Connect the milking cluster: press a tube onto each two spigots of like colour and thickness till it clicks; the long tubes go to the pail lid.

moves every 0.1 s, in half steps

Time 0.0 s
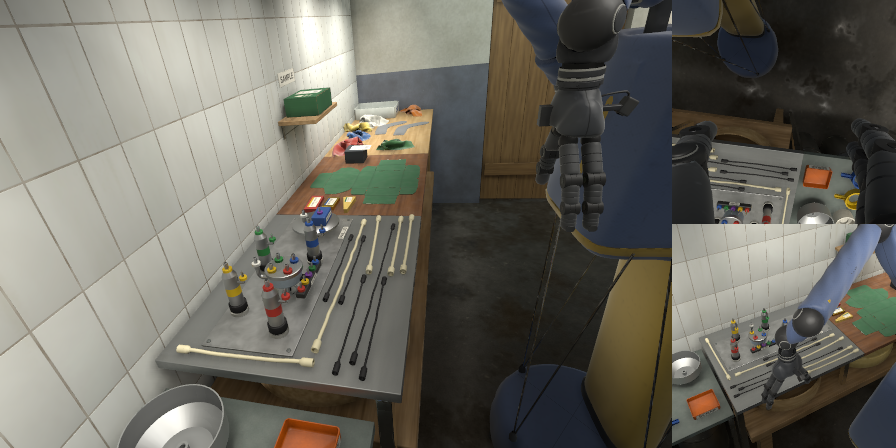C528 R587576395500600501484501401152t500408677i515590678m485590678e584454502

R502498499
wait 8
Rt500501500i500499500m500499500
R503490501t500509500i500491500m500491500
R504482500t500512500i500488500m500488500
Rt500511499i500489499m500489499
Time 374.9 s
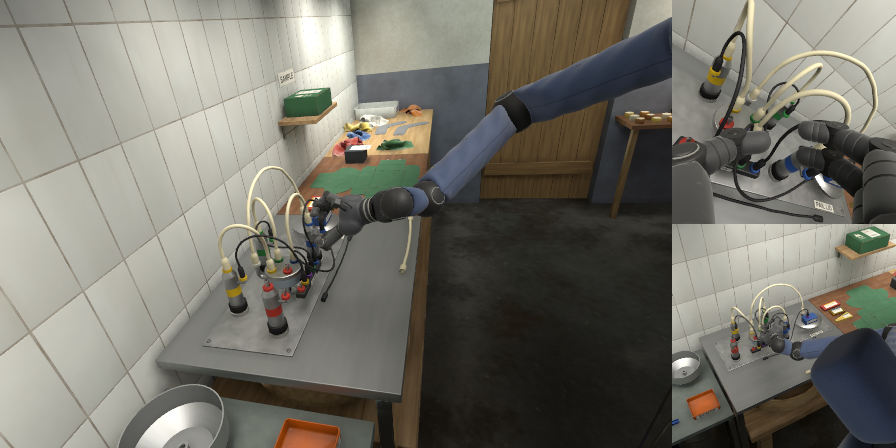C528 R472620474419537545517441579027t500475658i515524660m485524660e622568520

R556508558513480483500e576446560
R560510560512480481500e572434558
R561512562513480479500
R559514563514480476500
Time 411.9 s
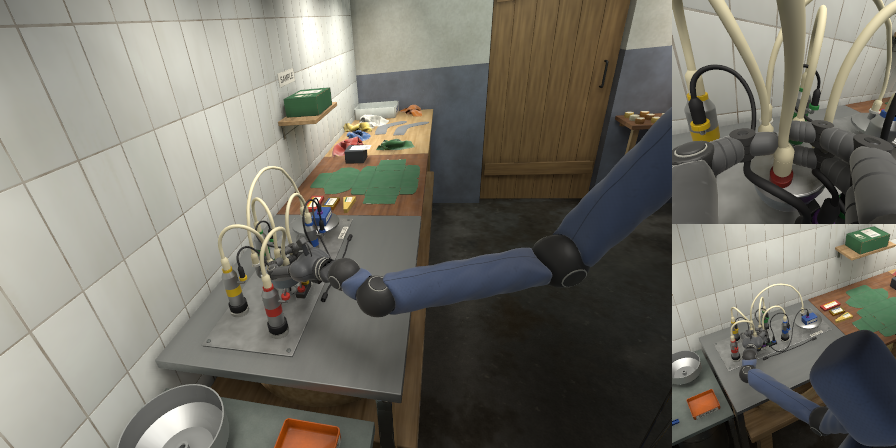C528 R443640467430521569569495572007t500484657i515510658m485517661e612631423

R505518497t500517491i500489494
R506522499
R506524499
R506526499
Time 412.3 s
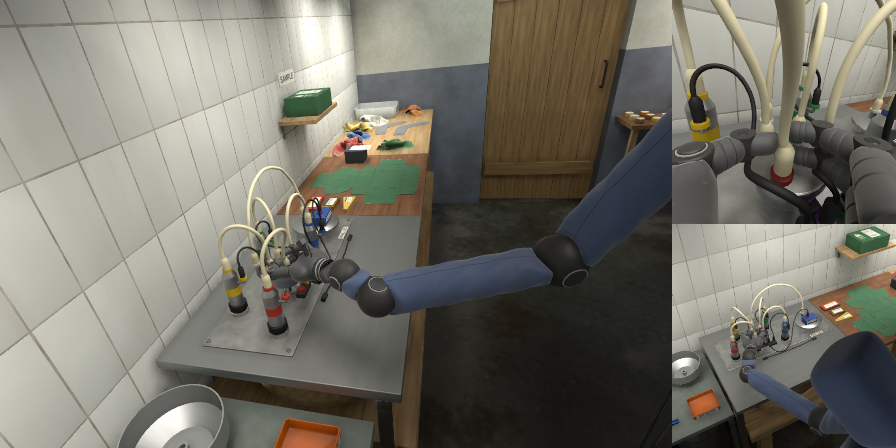C528 R443641467430521568569495572006t500484657i515509657m485517661e612631423

R506530499
R506526499
R505530497
R505532497
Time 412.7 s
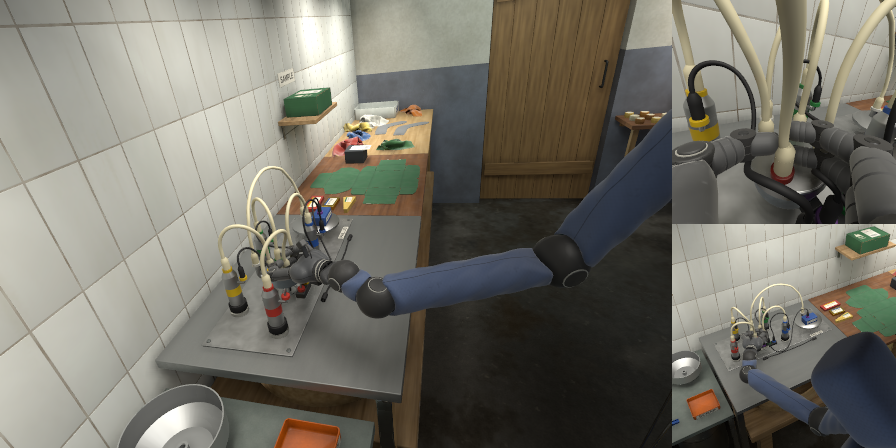C528 R443642467430521568569495572006t500485656i515509657m485517661e611631423

R508536498
R500500500500500500500
hold
hold
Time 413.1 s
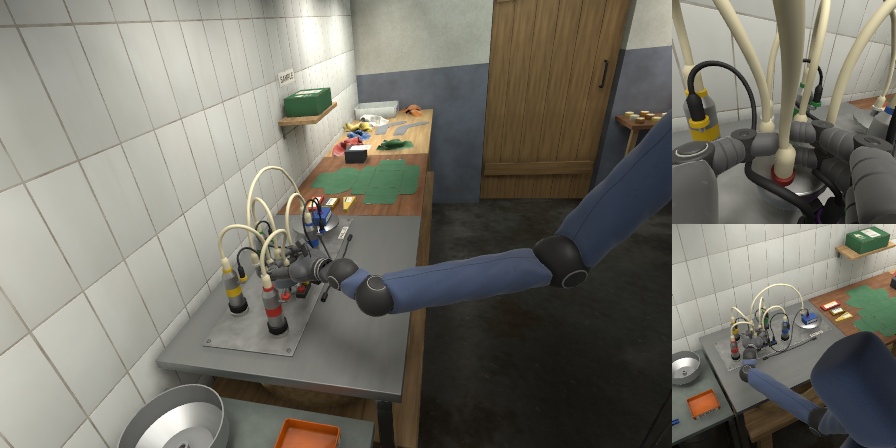C528 R443642467430522568569495572005t500485655i515509656m485517661e611631422

hold
hold
hold
R502500499
R502496499
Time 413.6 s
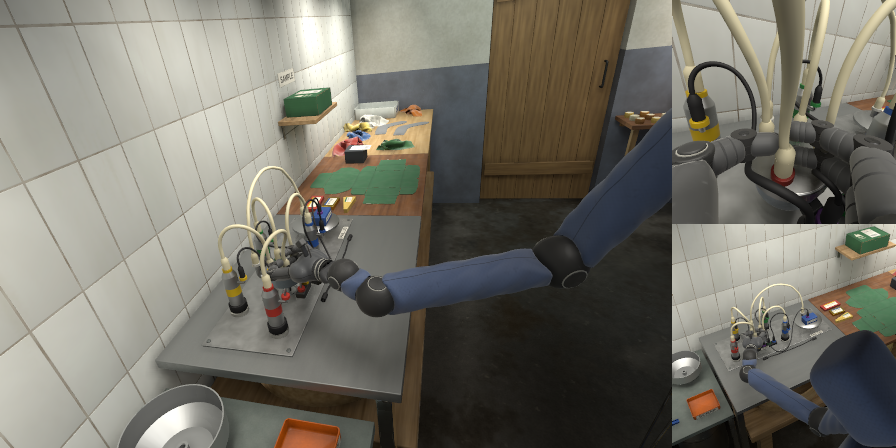C528 R443642467430522568569495572005t500485656i515509656m485517661e612631422

R502492499
R501490497
hold
hold
R503494498
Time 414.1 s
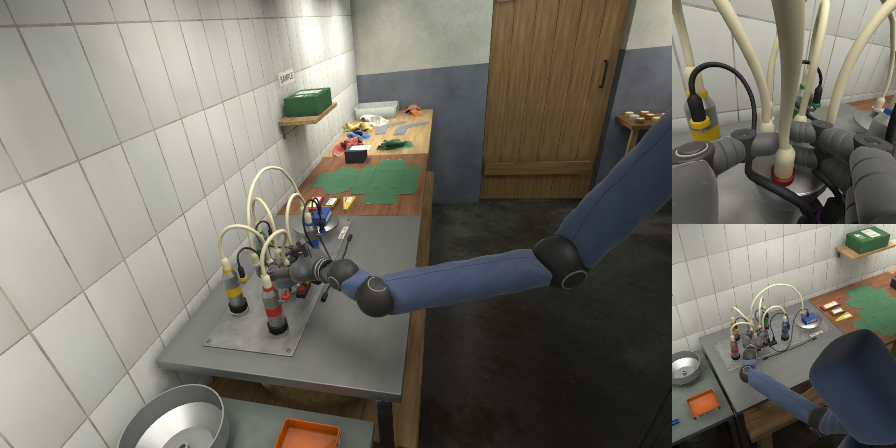C528 R443641467430521568569495572005t500485656i515509657m485517661e612631422

R503494498500500500500
hold
hold
R503496498500500500500
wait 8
R503494498t500514493i500491496m500483491
R502492499t500505498i500500499m500492495
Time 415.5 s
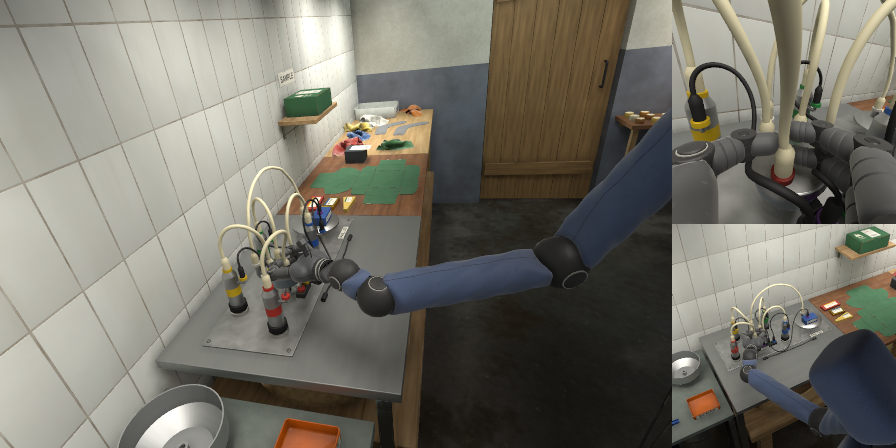C528 R443641467430521568569496573006t500485656i515509657m485517661e613632423

R502490499t500493501i500511502m500504498
Rt500489502i500515503m500508499
R502492499500502500500t500488503i500514503m500509499
Rt500492502i500508502m500508500
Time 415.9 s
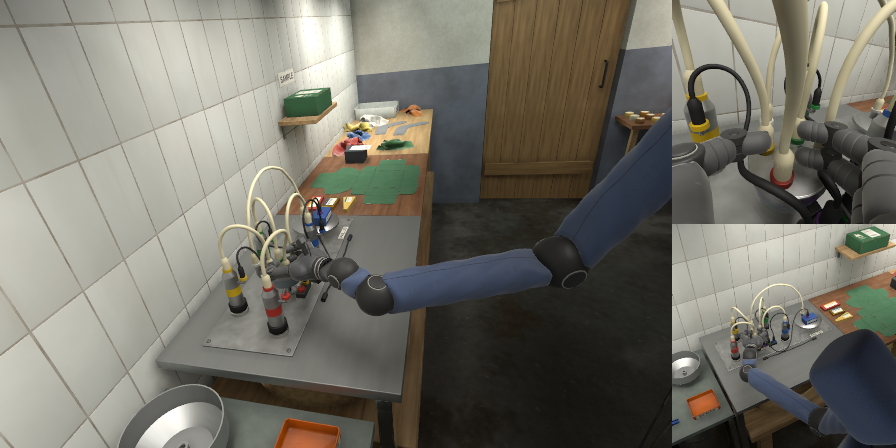C528 R443641468430521568569496572028t500474659i515524660m485524660e612631422

R502498496t500498501
Rm500503500
Rt500501500
hold
Rm500500499
R505496497m500499500
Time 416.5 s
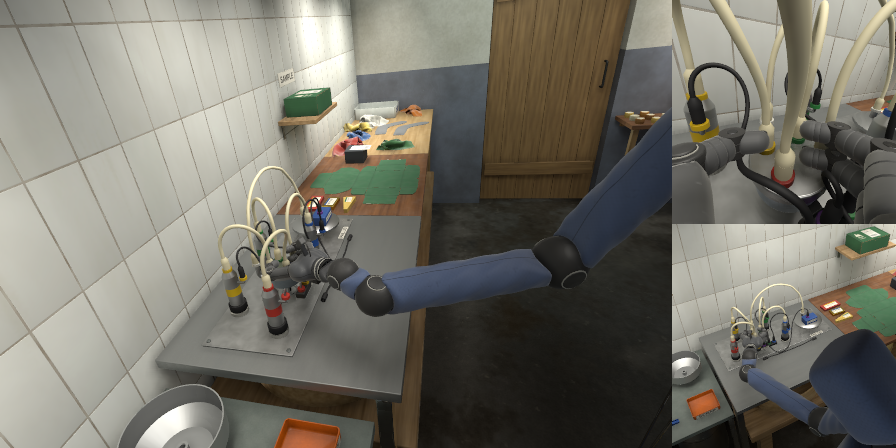C528 R443641467430521568569495572031t500473659i515526660m485528660e612631422

R507494496
R508492493m500499500
R510490490m500499500
R513486486m500499500
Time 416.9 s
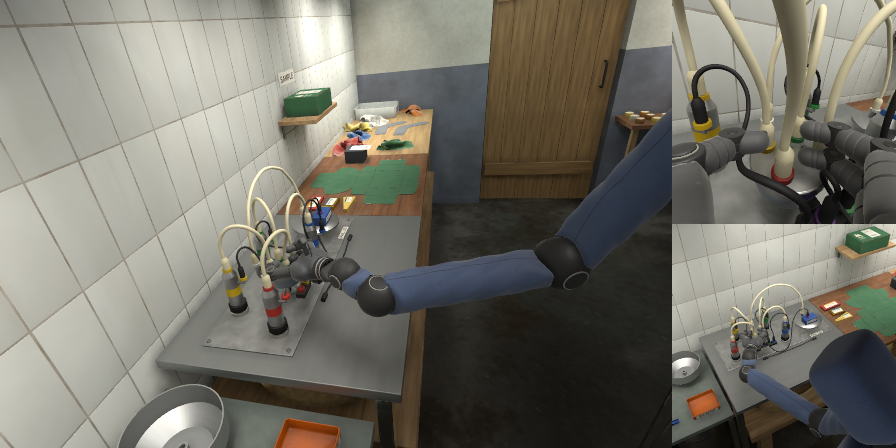C528 R444640467430521568569495572030t500473659i515526660m485526660e613632422

R518482483m500499500
R523480480
R527478478500500500500
R527476478498498501500
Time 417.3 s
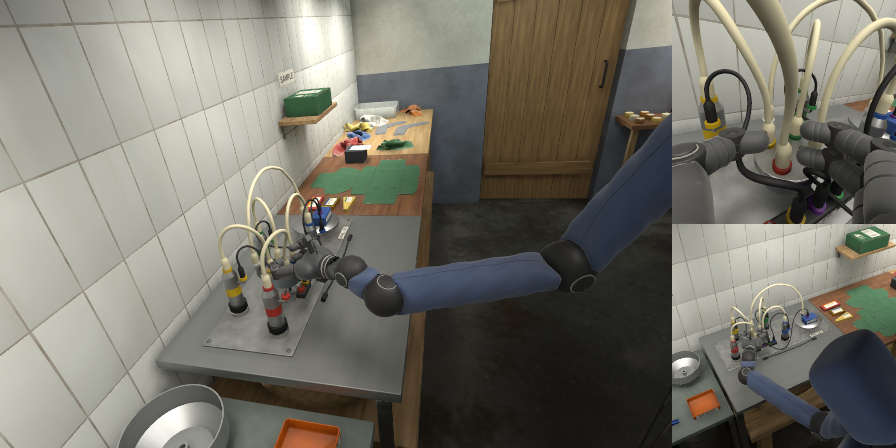C528 R448636462430522568569496573030t500473659i515526660m485525660e616634421

R531470478496496500500
R539462480496494500500e530514513
R549456486494492501500m500501500e540516521
R556454498491492500500e551518529
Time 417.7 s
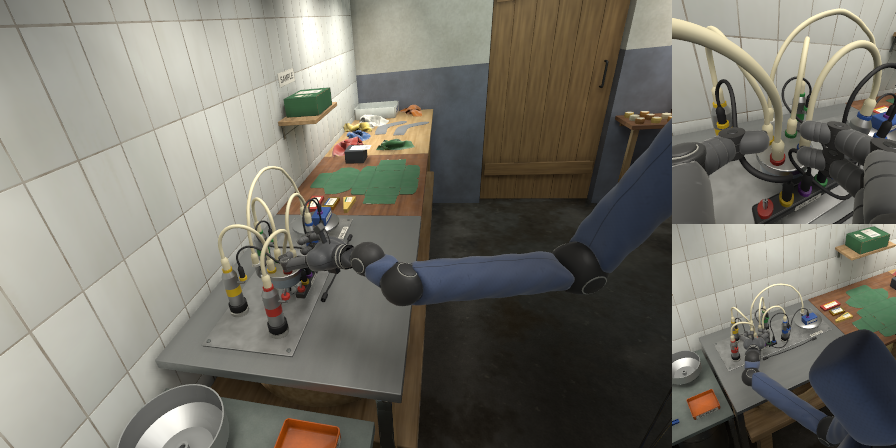C528 R457629459427525563565499576030t500473659i515526660m485525660e623637423

R566456515490490499500t500501500i500499500m500499500e560520537
R578458536489488497500e573520555
R584468554490486494500t500501499i500499499e581516569
R582480571492488491500t500504498i500496499m500497499e582510575
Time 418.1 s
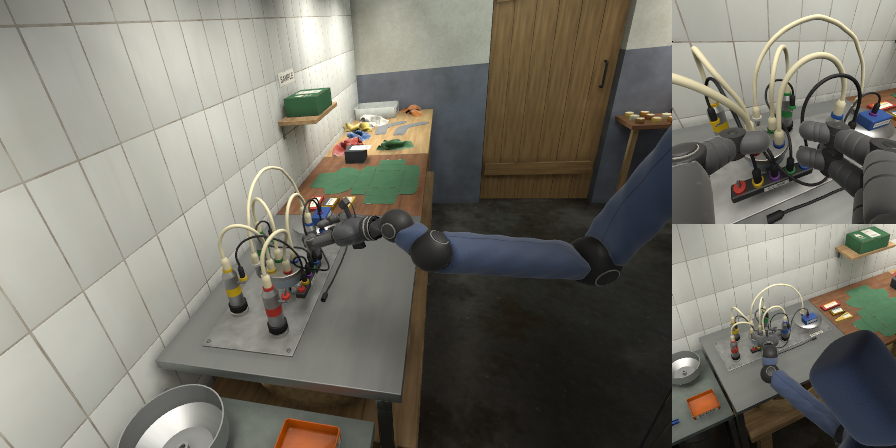C528 R473623468422532554558503581028t500474659i515525660m485524660e639641433

R577494578496490489500t500501499i500499499m500499499e577504571
R570504582497492486500t500505498i500496498m500496498e572500565
R564512583497494486500t500499500i500499500m500500501e563498558
R557520585497496483500t500503499i500497499m500497499e552496546
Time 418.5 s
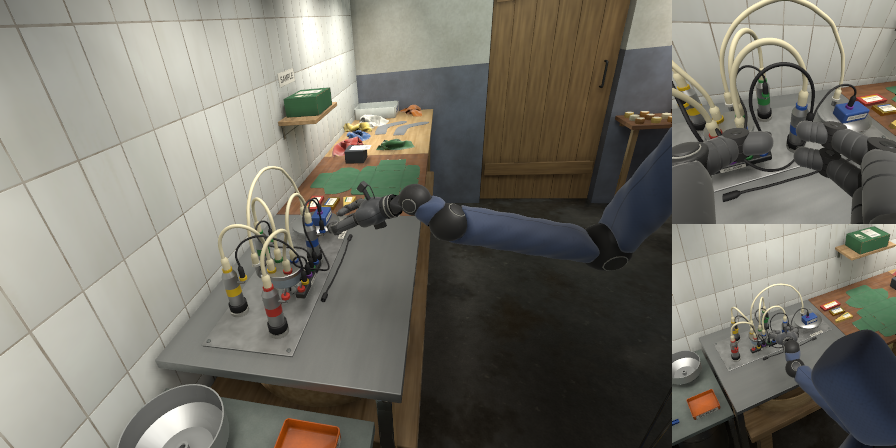C528 R485624483423541549554500584022t500477657i515522659m485522659e654642447

R553526585498498480500t500499501i500500501m500500501e541496536
R547530586498498480500t500503500i500498500m500498500e530496524
R542532586499500478500t500499501i500501501m500501501
R539536588498502476500t500499501i500501501
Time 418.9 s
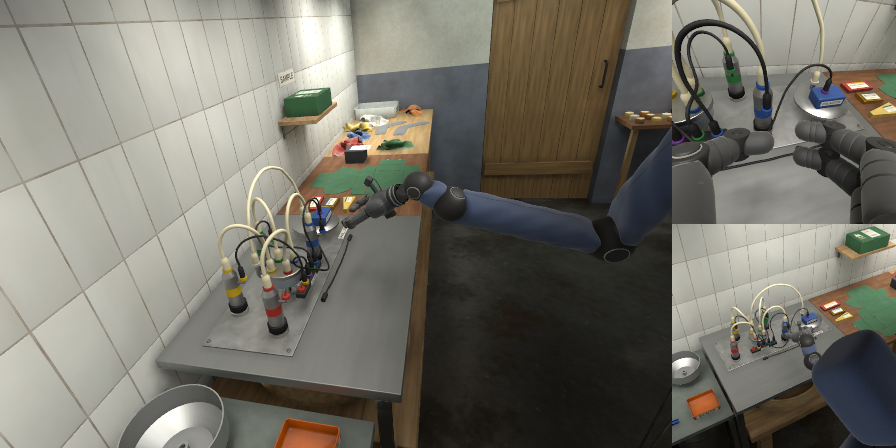C528 R496633504431554548553492584021t500478658i515521659m485521660e661641454

R533538590498502476500e488494507
R525542589497502474500e477492513
R521544589498504471500e464486523
R514546589497504470500e454482528
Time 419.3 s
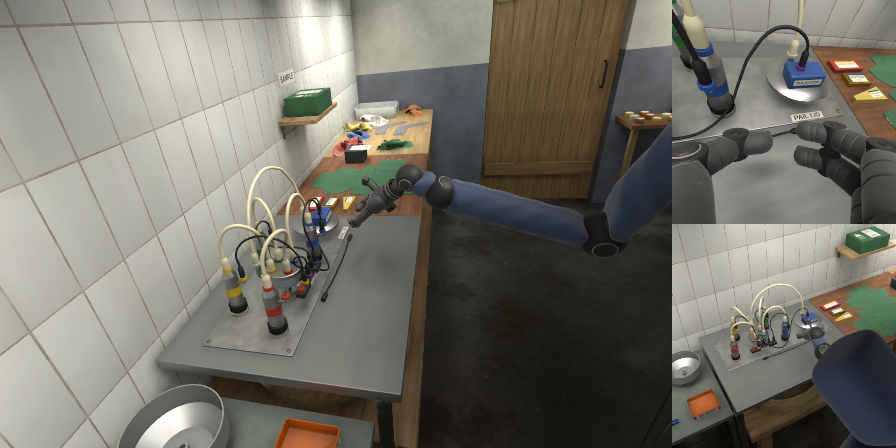C528 R501643524444567548552483584022t500477658i515522660m485522660e658639457

R506544587497504470500e445474536
R500544585497506470500
R493544580495506471500
R488544576495506471500
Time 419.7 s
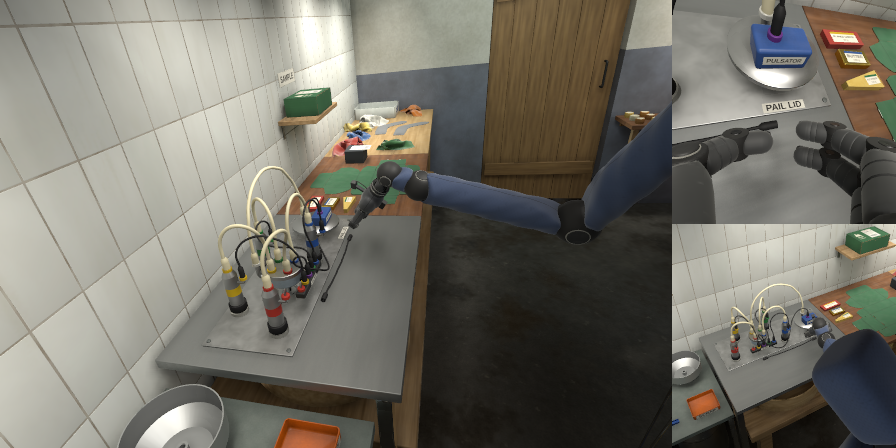C528 R500654542461579548550475583022t500477658i515522660m485522660e647633466

R482540565496506472500
R477536557497506474500
R475530544494506478500
R477526532495504482500
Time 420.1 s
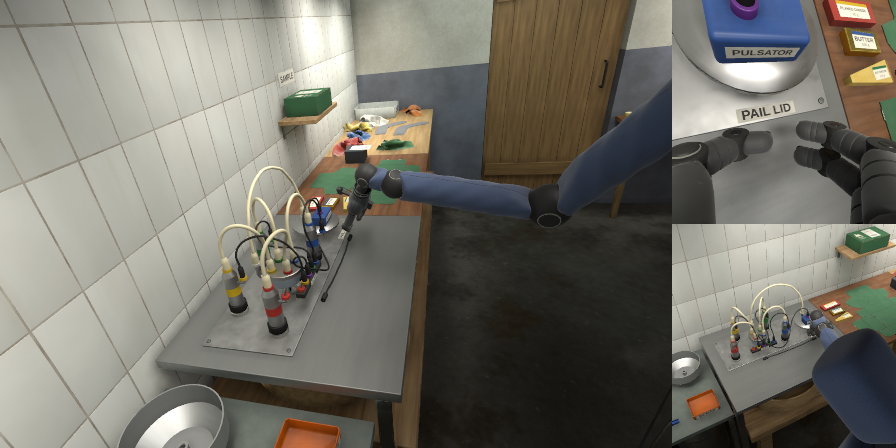C528 R495663554478586547549468581022t500477658i515522660m485522660e632623474

R479520519498502488500
R484514512499502489500
R488506507
R497502502499500498500
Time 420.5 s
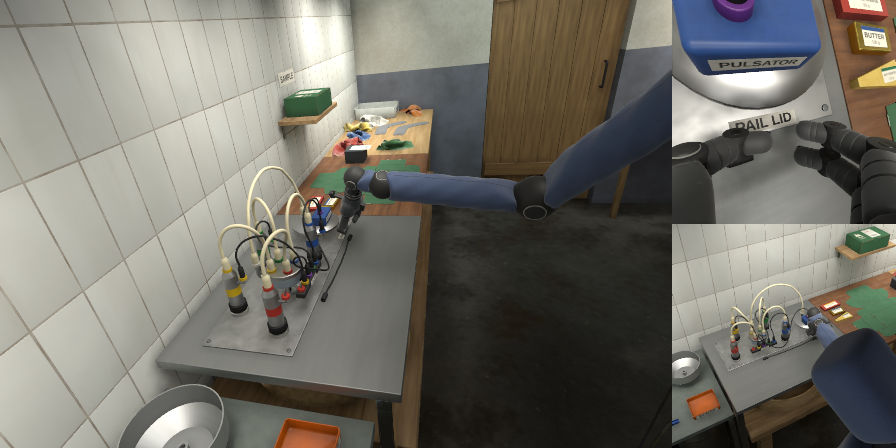C528 R491667557484588546547466581022t500477658i515522660m485522660e623617477

hold
hold
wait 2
R499500498
R495510496
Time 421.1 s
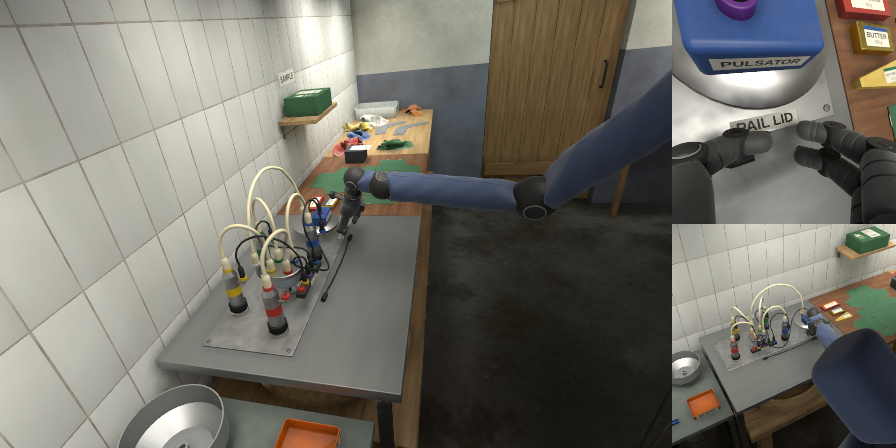C528 R491668557484588546547466581022t500477658i515522660m485522660e622617477

R493518495
R497518495
R501514497
R503506498500500500500
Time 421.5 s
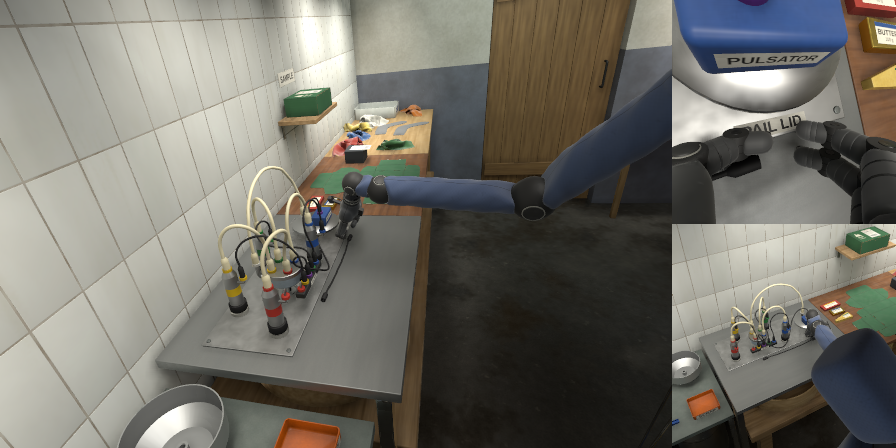C528 R490671556484588545547466582022t500477658i515522660m485522660e621617476

R508504498
R514502497t500499501
R522502494
R527500494t500498501
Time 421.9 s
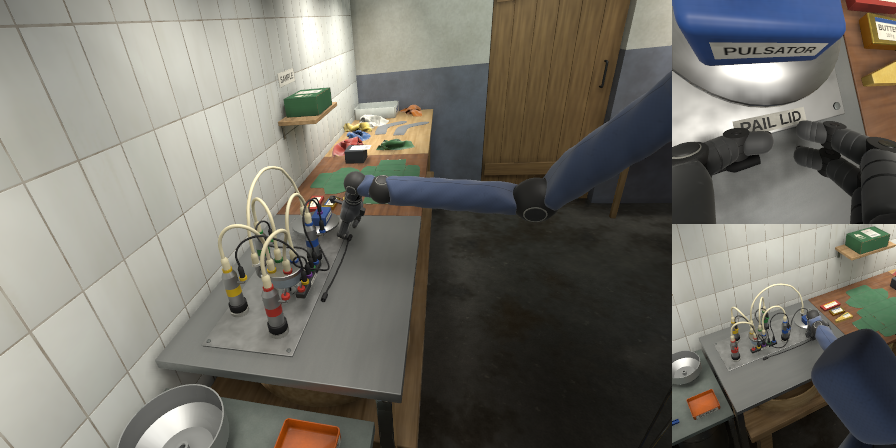C528 R491671556484588545547467582022t500477658i515522660m485522660e623618475

R527500494
R524498493t500498501
R524498493t500499501
R524498493
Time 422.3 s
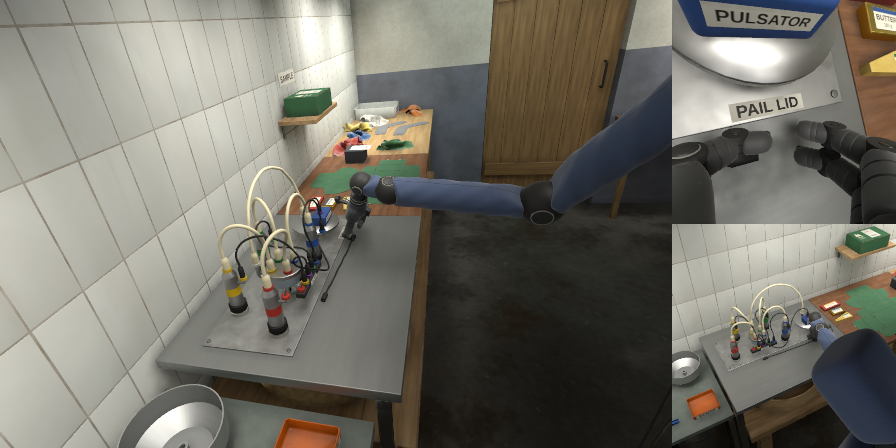C528 R496672555484588545547467582023t500476658i515522660m485522660e627621475

R524498493t500499501
R526500492
R526500492
R524500493
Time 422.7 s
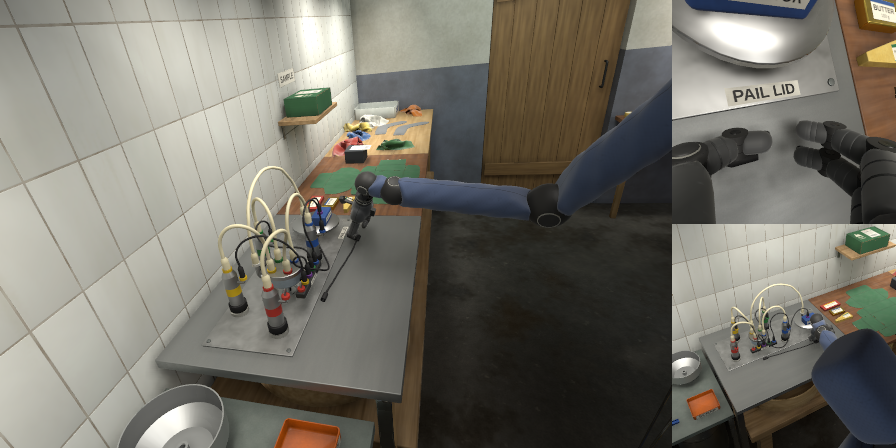C528 R500672553484588545547467581023t500476659i515522660m485522660e632623474

R519500494
R513500495t500500501
hold
hold
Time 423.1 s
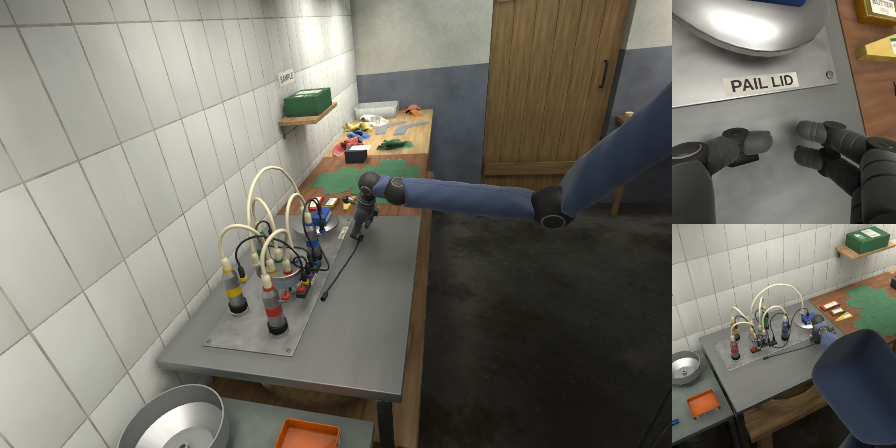C528 R503672553484588545547467581023t500477659i515522660m485522660e634624474

R505486493501492493500
R507474489498484485500t500499500
R508464482498476480500
R511462475496470477500t500500499
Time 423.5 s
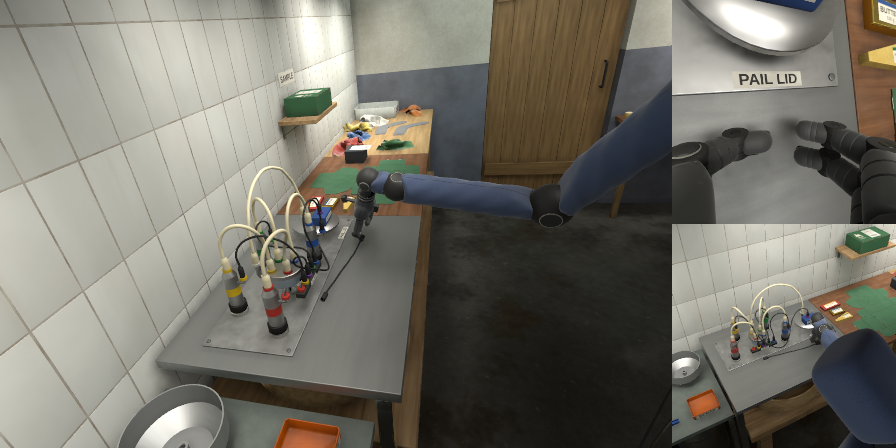C528 R504668551488589543536464586023t500476659i515522660m485522660e633623475

R511466471492464474500
R511470471492460474500
R509476472492458477500
R508480474490458478500
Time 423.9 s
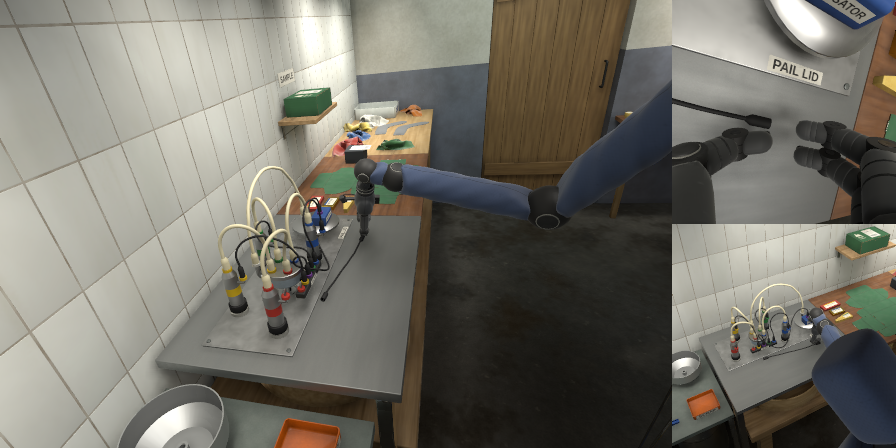C528 R505663545492593537508464593023t500476659i515522660m485522660e630623472

R506484478489458481500
R504488479488458484500
R500490484490456487500
R499492487489456488500
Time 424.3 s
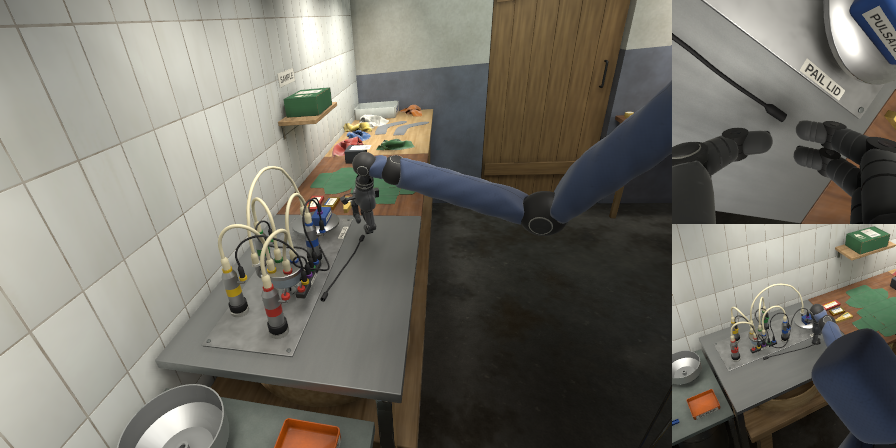C528 R506660541494596527469473591023t500476659i515522660m485522660e624624466

R499496489489456488500
R495496491490456490500
R492500493491456492500
R493502495489456493500
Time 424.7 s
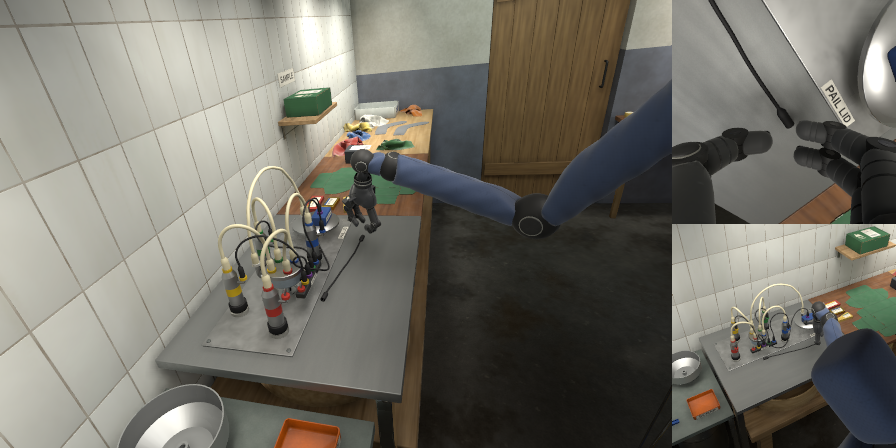C528 R505661539494598517439483578023t500476659i515522660m485522660e616622461

R491504496489454493500
R489506497492454493500
R490510499492456493500
R491512500492460493500
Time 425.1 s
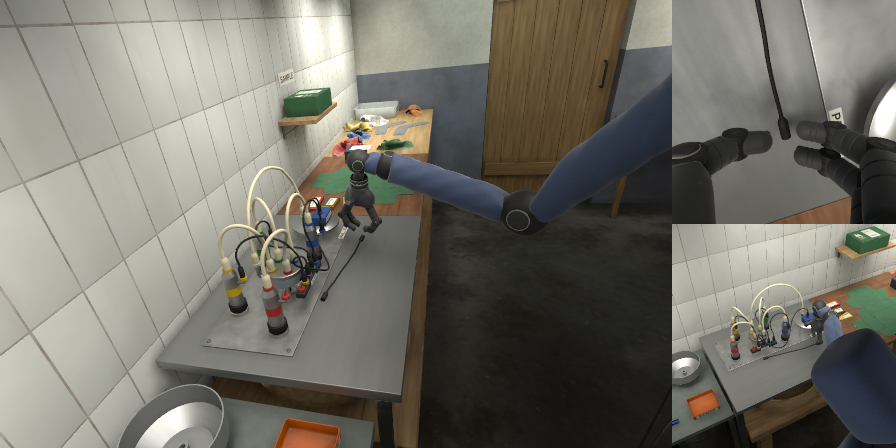C528 R502663538495600508416492554023t500476659i515522660m485522660e608617460

R495514499492466493500
R497514499493470495500
R499514498494476497500
R499510498496482498500
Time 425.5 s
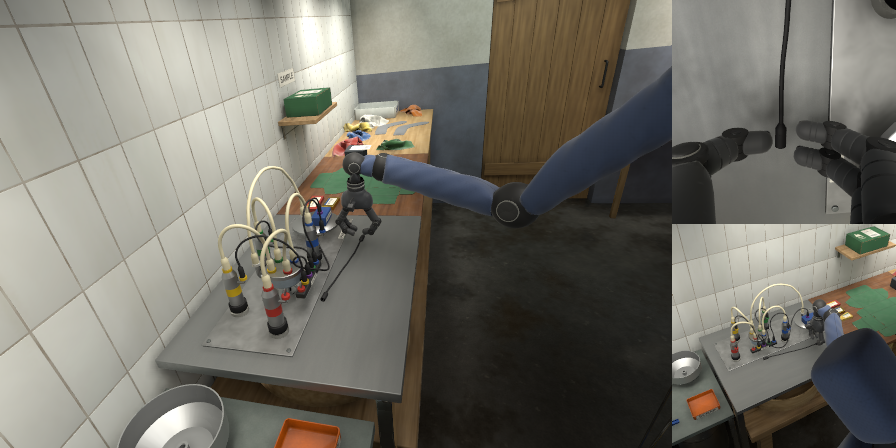C528 R501667539498600502407498536023t500476659i515522660m485522660e603613463

R502504496497490499500
R503498498
R503494498500500500500
hold
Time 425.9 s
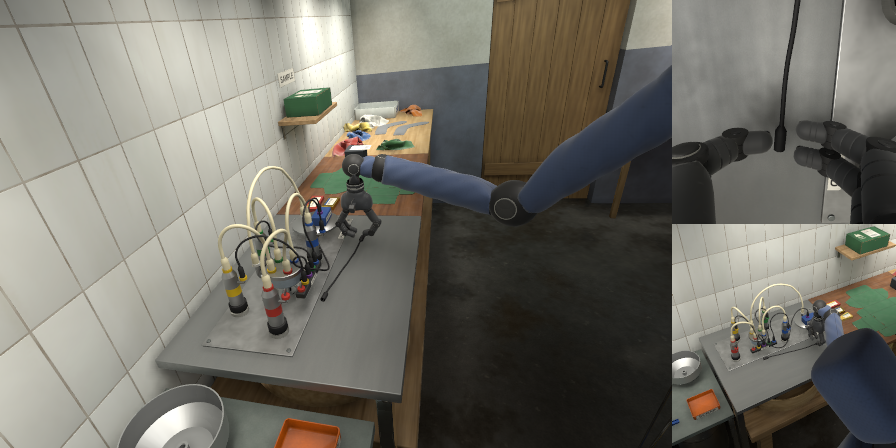C528 R501668538499600500404499530023t500476659i515522660m485522660e602612463

R501498497
R501506495500504500500
R502514492499506498500
R502522492
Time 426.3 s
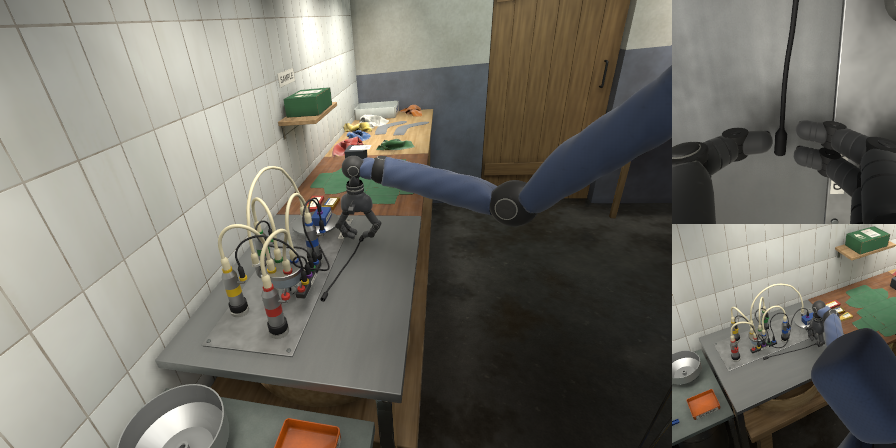C528 R501670538500600500405500532023t500476659i515522660m485522660e603612463

R501526495500502500500
R502524499
R502516499
R502510499
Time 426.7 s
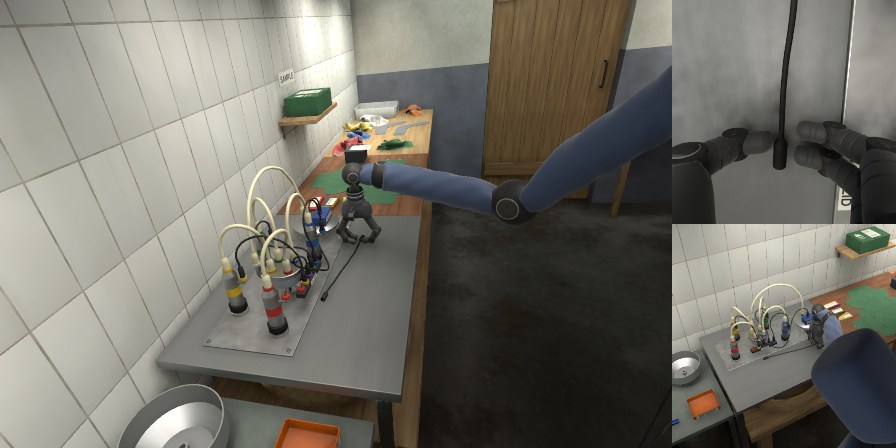C528 R500675538501600500406501533023t500476658i515521660m485522660e604612465

R502508496t500504500i500496500m500496500
R502504496m500496501
R502502496t500504501i500496501m500496501
R502500496t500503501i500496501m500496501
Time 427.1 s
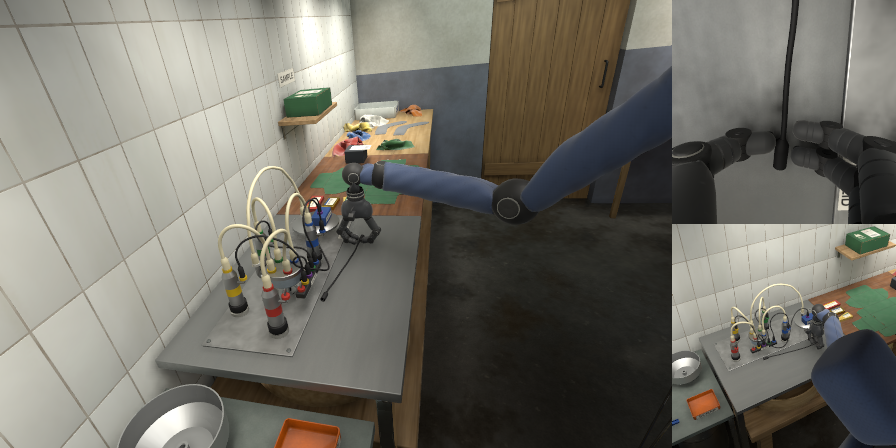C528 R500676538500600500406500533015t500480658i515518659m485518659e604612465

Rt500503501i500496501m500496501
Rt500503500i500496500m500496500
R501498495t500498500i500495500m500500501
Ri500495500m500501500
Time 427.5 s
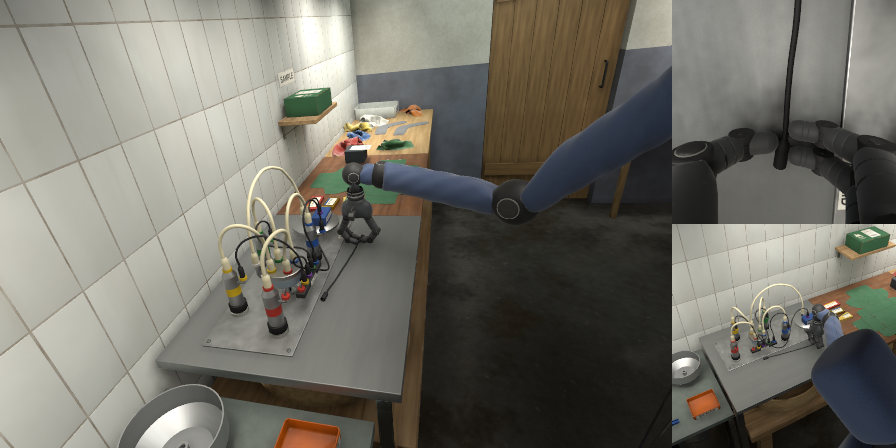C528 R500675538500600500406500533010t500482658i515513660m485515660e604612465

Ri500495500
Ri500495500
Ri500495500
Ri500495500
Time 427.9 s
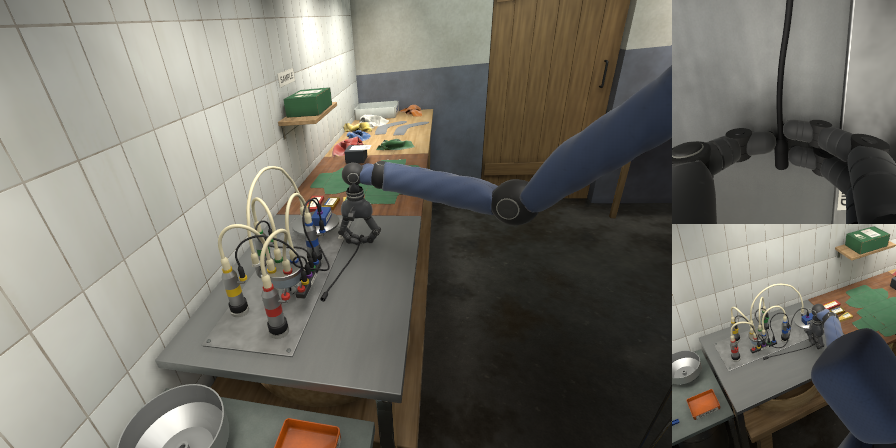C528 R500675538500600500406500533009t500480658i515508660m485516660e604612465

Ri500495500
Rt500502500i500500499m500499500
Rt500505499i500499499m500498499
Rt500507498i500498498m500496499
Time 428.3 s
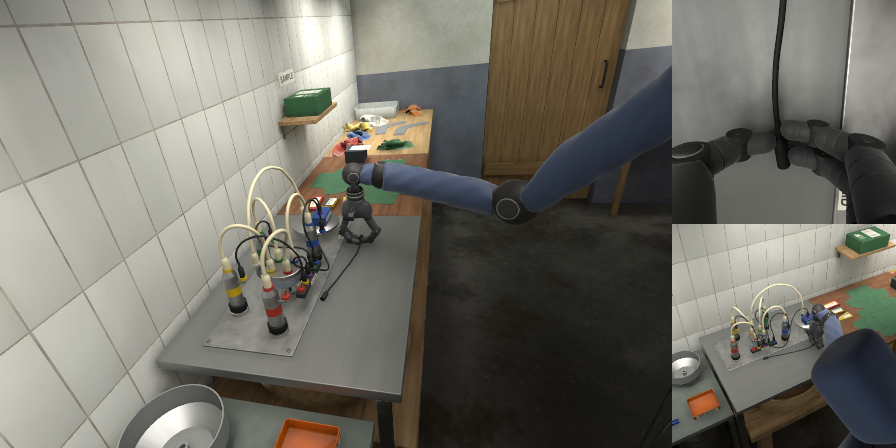C528 R500675538500600500406500533008t500481658i515506660m485516660e604612465

R502498496
hold
Rt500505498i500496498m500495498
R502500496
